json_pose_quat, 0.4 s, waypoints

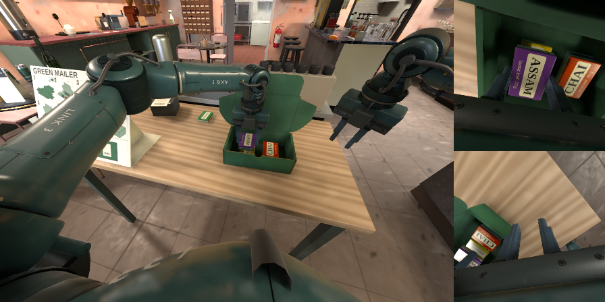R 490 -228 151, 15 1 -99, -58 -81 -9, 30. L 539 28 69, -1 0 -100, 0 -100 0, 54. Base. Head 11 43. Camera 111 16 410, 72 15 -68, 20 -98 0
{"right": {"position": [0.490, -0.228, 0.151], "rotation": [0.027, -0.949, 0.308, -0.070], "gripper": 0.030}, "left": {"position": [0.539, 0.028, 0.069], "rotation": [0.001, -1.000, 0.002, 0.005], "gripper": 0.054}, "base": [0.000, 0.000, 0.000], "head": [0.200, 0.750]}

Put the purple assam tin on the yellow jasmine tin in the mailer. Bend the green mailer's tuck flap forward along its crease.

{"left": {"position": [0.541, 0.028, 0.041], "rotation": [0.001, -1.000, 0.002, 0.004], "gripper": 0.049}}
